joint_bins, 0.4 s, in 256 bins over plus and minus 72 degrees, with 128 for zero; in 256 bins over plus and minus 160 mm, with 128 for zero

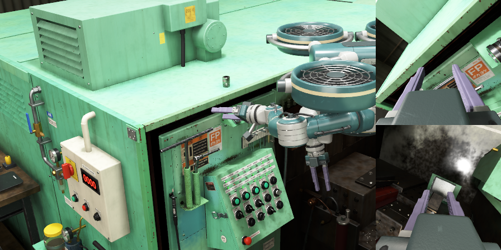R joints -34 22 -17 126 26 -90 -35, 70 -128 1170, -19 26 -95, 85 -44 -29, 34. L joints 89 27 -102 115 0 -50 54, 457 -62 1523, 79 -58 -20, -56 -54 -63, 54. Torso joints 1005. Camera 390 1493 2190, 11 -90 -41, -99 -9 -6

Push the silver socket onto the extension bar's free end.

128 128 128 129 128 127 128 108 135 109 147 123 162 125 145 173 126
